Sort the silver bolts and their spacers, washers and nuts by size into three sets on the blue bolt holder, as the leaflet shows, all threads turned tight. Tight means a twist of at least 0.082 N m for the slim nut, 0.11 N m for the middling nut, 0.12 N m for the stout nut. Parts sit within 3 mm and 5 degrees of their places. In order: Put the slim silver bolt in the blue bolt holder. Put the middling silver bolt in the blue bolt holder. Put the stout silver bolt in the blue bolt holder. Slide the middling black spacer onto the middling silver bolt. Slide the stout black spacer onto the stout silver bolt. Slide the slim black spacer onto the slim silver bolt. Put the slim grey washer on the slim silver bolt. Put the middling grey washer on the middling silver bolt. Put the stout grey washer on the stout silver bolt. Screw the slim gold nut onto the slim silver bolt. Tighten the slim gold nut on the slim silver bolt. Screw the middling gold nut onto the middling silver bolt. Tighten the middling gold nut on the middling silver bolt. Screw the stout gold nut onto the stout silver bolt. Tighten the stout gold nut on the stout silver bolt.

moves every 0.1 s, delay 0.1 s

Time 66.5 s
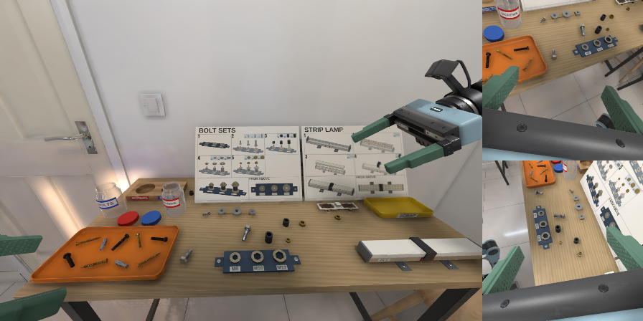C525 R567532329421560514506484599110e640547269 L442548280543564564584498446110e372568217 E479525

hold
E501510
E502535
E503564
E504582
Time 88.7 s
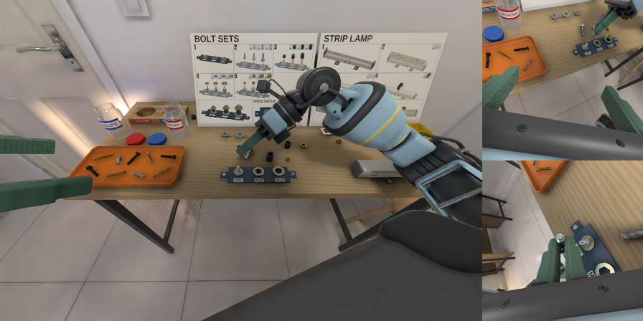C548 R500575322427566482523548585008e603567306 L443541286545564563583498444110e371560225 E480548

R528522499534486513500
R521524499528489509500
R513521499520492506500
R505512500511496503500
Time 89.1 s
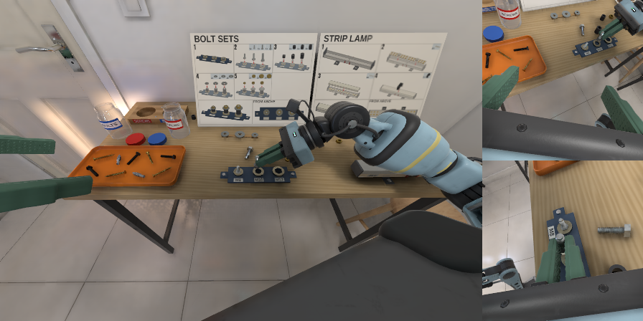C548 R510584322419558497501506600008e621569291 L443541286544564563583498444110e371560225 E480548

R501505500
hold
hold
R501503500499500500500
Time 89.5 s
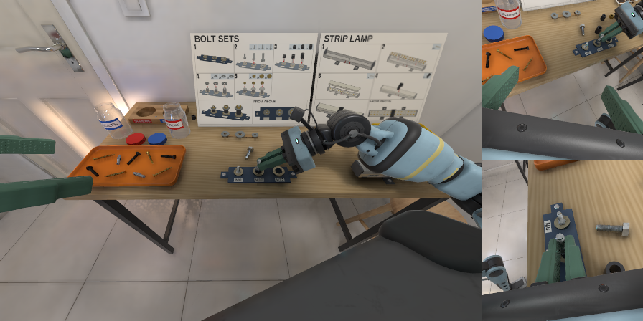C548 R511586322418557499499500600008e624569287 L443541286544564563583498444110e371560225 E480548

R501505500
R501506501
R501505500
R500505500
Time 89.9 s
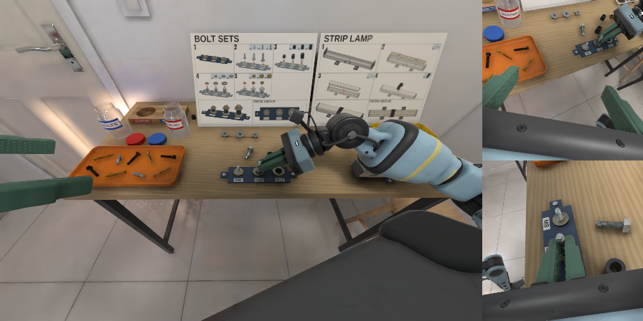C548 R512588322418557498499501600008e624570287 L443541286544564563583498444110e371560225 E480548

R500505500
R500505500
R500504500
hold
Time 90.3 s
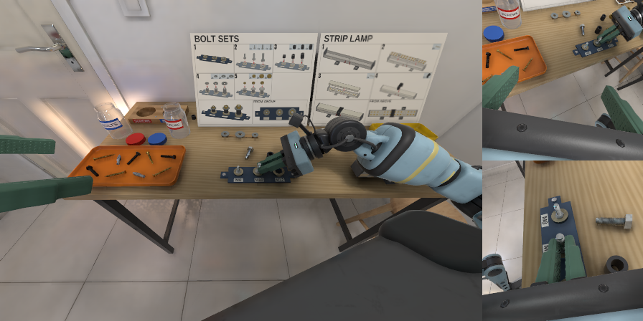C548 R512590322418557498499501600008e624571286 L443541286544564563583498444110e371560225 E480548

hold
R500502500500500500522
hold
hold
hold
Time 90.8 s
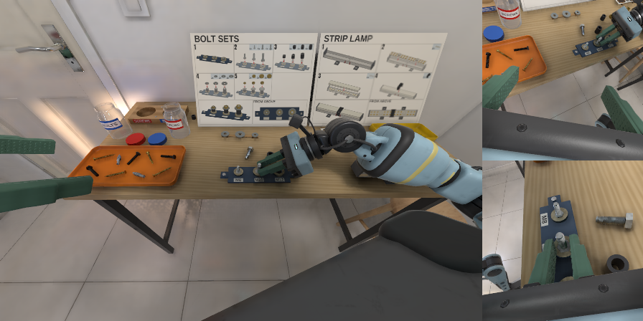C548 R512590322417556499499501600027e625571286 L443541286544564563583498444110e371560225 E480548

R500494500
R500483500
R499476502505499496500
R497476506515496489500
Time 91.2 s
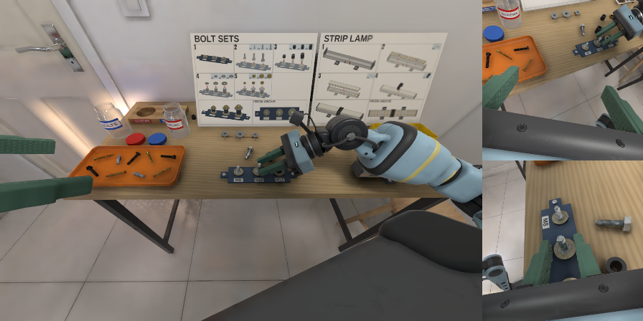C548 R512587322417556498499501600030e624570287 L443541286544564563583498444110e371560225 E480548

R494482510523493482500
R493490512527491477500
R494496513528489474500
R494499514526487472500
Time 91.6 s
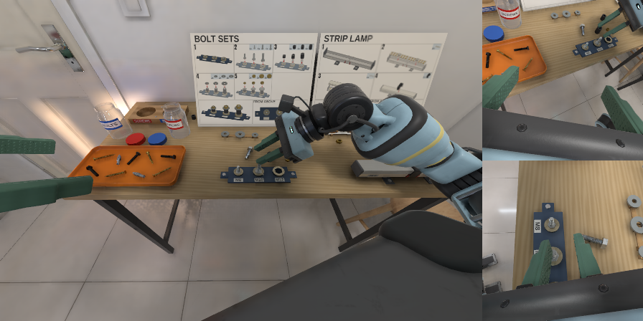C548 R510580325433573511485472595030e615567297 L443541286544564563583498444110e371560225 E480548

R494501513524486471500e461485529
R494502512521485469500e459481527
R495504512518484468500
R494505511516484467500e457476521
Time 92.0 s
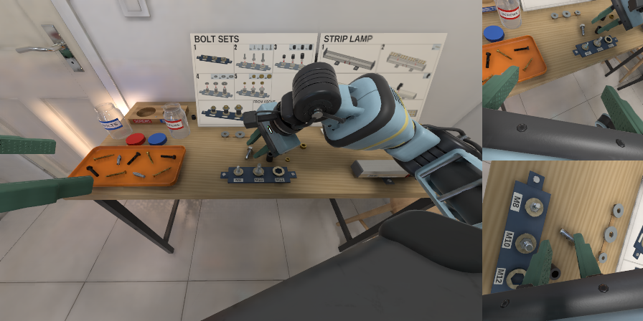C548 R507580331465589530449455573030e598561310 L443541286544564563583498444110e371560225 E480548

R494507510513483466500e460462518
R494509510510483465500e460450515
R496510509507486468500e463453510
R498511506504490475500e467462504
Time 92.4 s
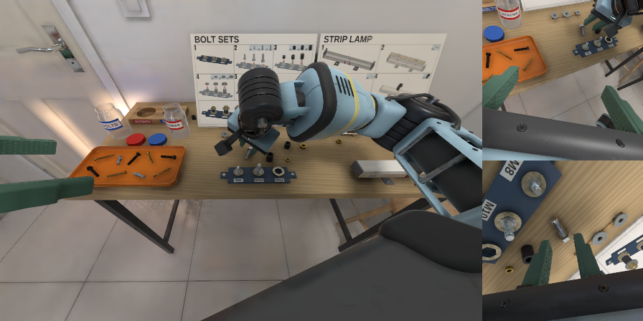C548 R504583336501590544415478547030e580545318 L443541286544564563583498444110e371560225 E480548

R500508503501494484500e480477501
Re492491500
hold
hold
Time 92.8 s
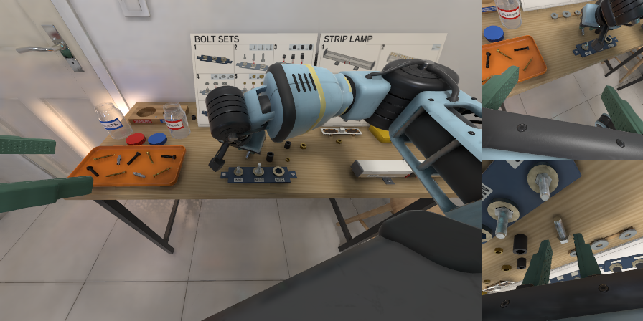C548 R504586338520585549407500537030e571534319 L443541286544564563583498444110e371560225 E480548

R499500500500500500500
hold
hold
R502506502500499500500e502495499
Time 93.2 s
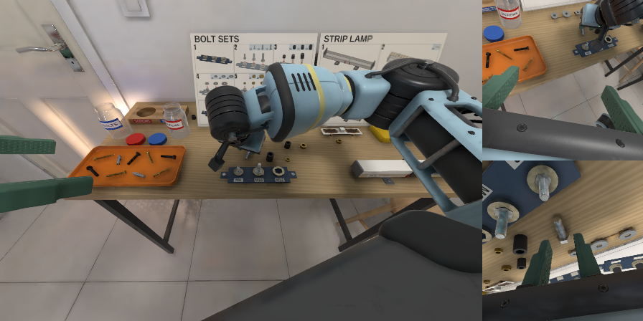C548 R504586338520585549407500538030e570534319 L443541286544564563583498444110e371560225 E480548

R503513504500498500500e502493499
R503515505
R502516503500499500500
R501511503
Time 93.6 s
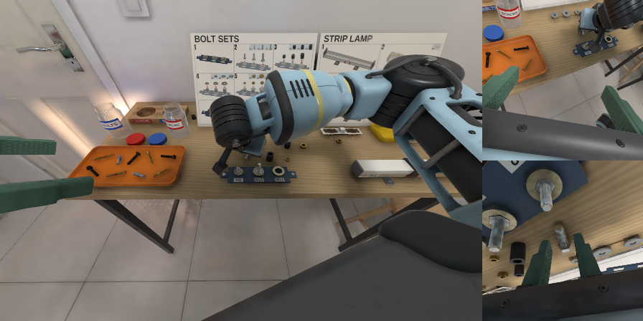C548 R505591339519585549407500536030e571533319 L443541286544564563583498444110e371560225 E480548

R501509501
hold
R500501500
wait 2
R500501501500500500479
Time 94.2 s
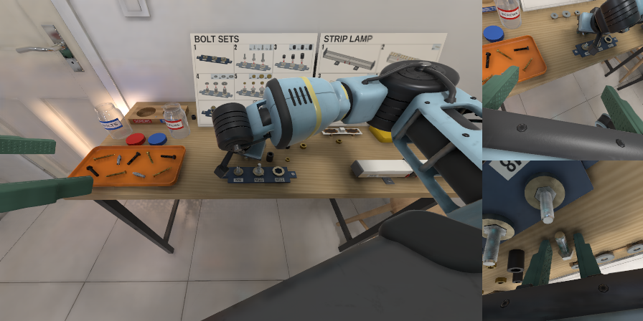C548 R505594340519585549406500535030e572535319 L443541286544564563583498444110e371560225 E480548

hold
hold
hold
R500496500500501502500
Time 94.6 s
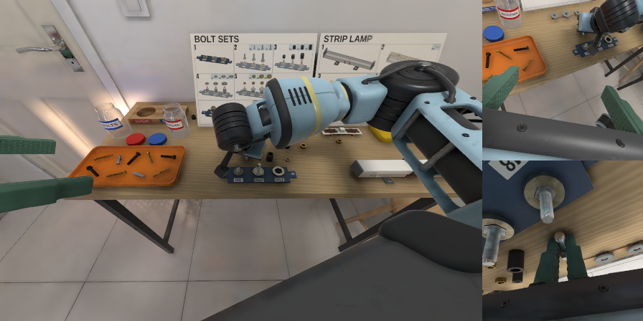C548 R505594340519585549406500535011e571535319 L443541286544564563583498444110e371560225 E480548

R501488499500503507497
R503481497499506517500
R506478494497510528500
R510480492494513534500
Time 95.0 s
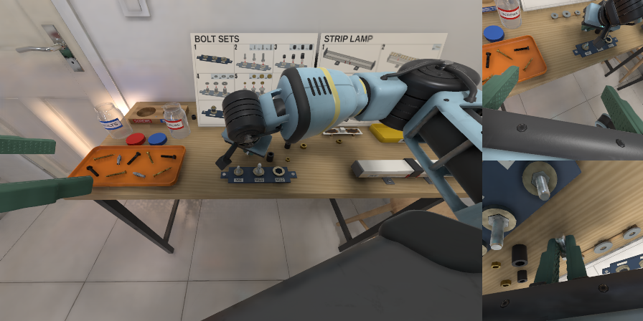C548 R506589339506588547411484542010e578534318 L443541286544564563583498444110e371560225 E480548

R512484490491515536500
R513489488487515536500e562513474
R514491488485514535500
R514493488482514534500
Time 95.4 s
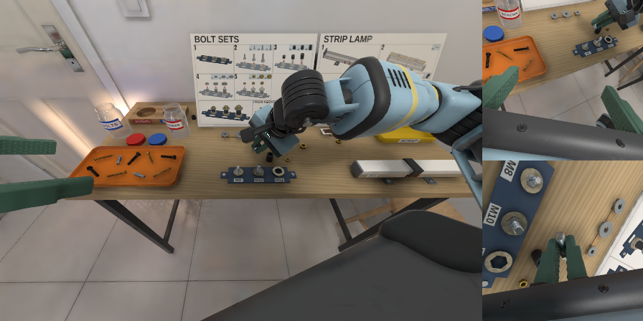C548 R511582334468587537441451565010e603539310 L443541286544564563583498444110e371560225 E480548

R514496487479513532500
R514497486477511531500
R515499486475510530500
R515501486474508527500
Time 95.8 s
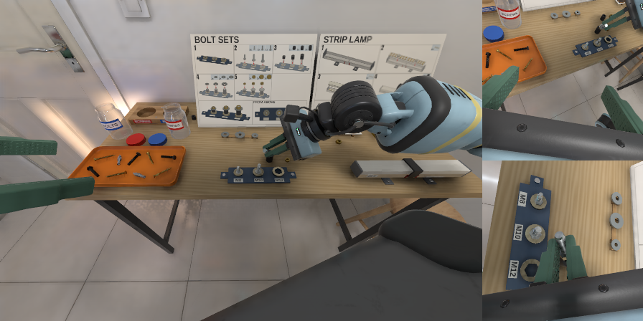C548 R517581329434573520479457588010e624545294 L443541286544564562583498444110e371560225 E480548

R515503488475506524500
R514505489476504521500
R512507491479503516500
R509508493483502512500
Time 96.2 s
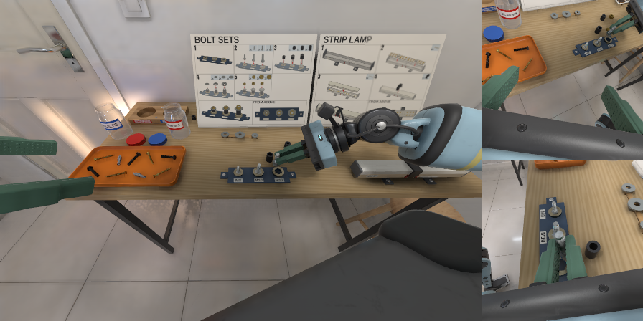C548 R524582323414551503497489599010e635546280 L443541286544564563583498444110e371560225 E480548

R505506496491501507500
R501502498497500503500
hold
hold
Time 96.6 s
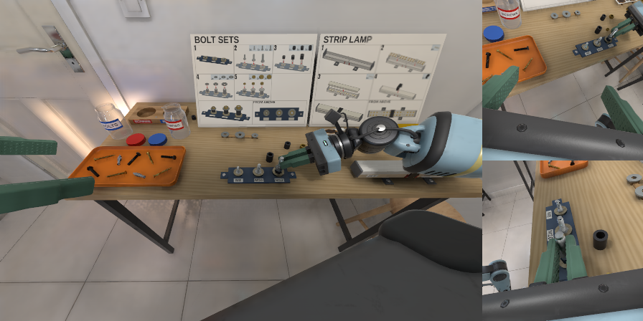C548 R526584322410543499499501600010e637546277 L443541286544564563583498444110e371560225 E480548

R500503500500499499500
R500506499500499498500
R500506499
R500505499
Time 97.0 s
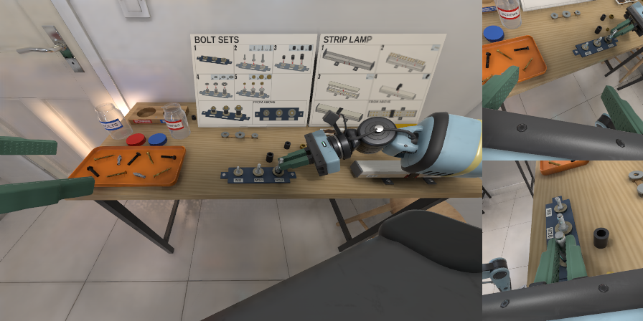C548 R525586322411545498499501600010e637547278 L443541286544564563583498444110e371560225 E480548

R500505500
R500505500
R500506500
R500507500
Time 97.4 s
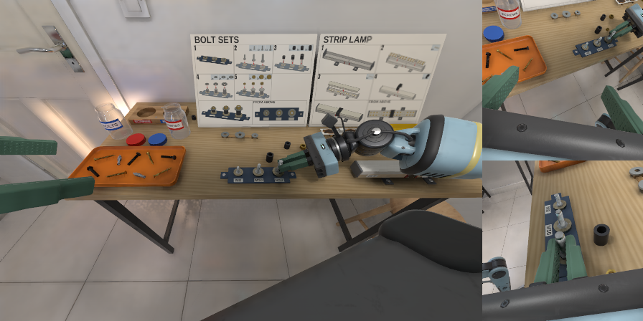C548 R526588322411545499499501600010e636547278 L443541286544564563583498444110e371560225 E480548

hold
hold
hold
R500502500500500500527
hold
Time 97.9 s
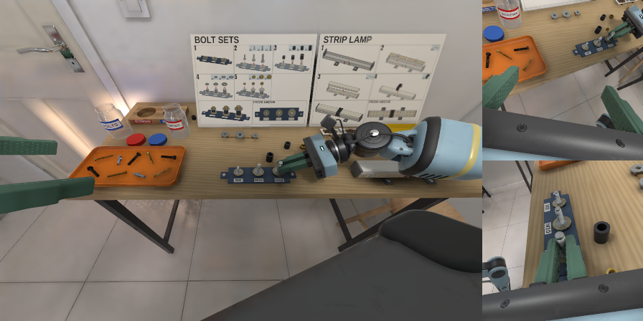C548 R526589322410544498499500600010e636547278 L443541286544564563583498444110e371560225 E480548

hold
hold
R500498499
R500488499
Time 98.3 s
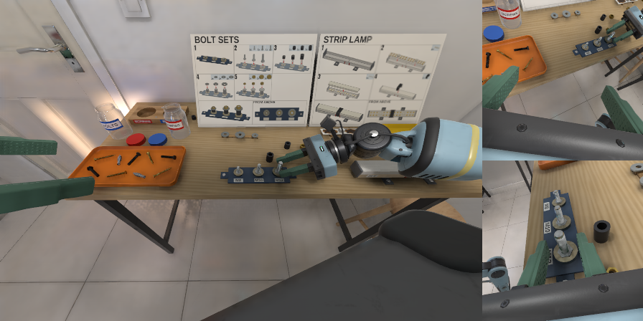C548 R526589322410544498499501600037e636548278 L443541286544564563583498444110e371560225 E480548

R501477501499501499500
R503468508497507495500
R506463515495514491500
R510472522494520489500
